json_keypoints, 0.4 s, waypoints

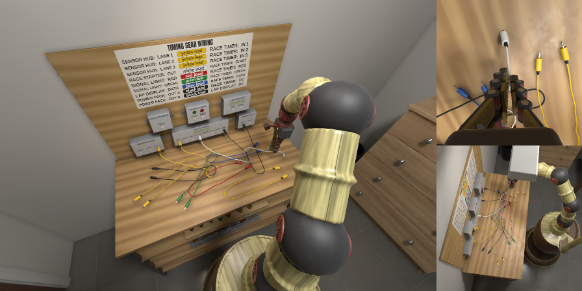R 491 -337 87, 0 1 -100, -97 25 0, 3. Base. Head -22 48. Camera 49 157 777, 62 -25 -74, -37 -93 0
{"arm": {"points": [491.1, -337.8, 206.5, 502.0, -339.7, 86.5, 479.7, -334.0, 86.6]}, "base": [0.0, 0.0, 0.000], "head": [-0.378, 0.835]}

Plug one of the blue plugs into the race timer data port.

{"arm": {"points": [502.4, -291.2, 153.0, 512.0, -293.7, 33.0, 492.6, -288.7, 33.0]}, "base": [-0.2, 0.0, -0.001], "head": [-0.376, 0.835]}
